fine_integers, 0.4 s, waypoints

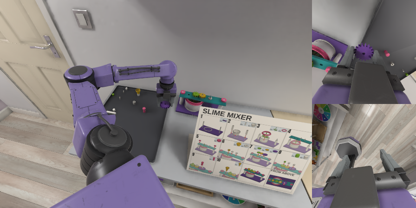R 347 -376 240, 0 0 -100, 0 -100 0, 94. L 405 475 116, -1 0 -100, -85 52 0, 58. Base. Head 58 46. Camera 93 68 647, 37 59 -72, 85 -53 0
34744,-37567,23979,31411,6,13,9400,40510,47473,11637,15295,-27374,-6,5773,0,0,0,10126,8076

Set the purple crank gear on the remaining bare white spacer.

34743,-37567,23975,31415,6,9,9400,48229,44635,14613,21520,-22851,-47,4532,1,7,-1,10106,8077
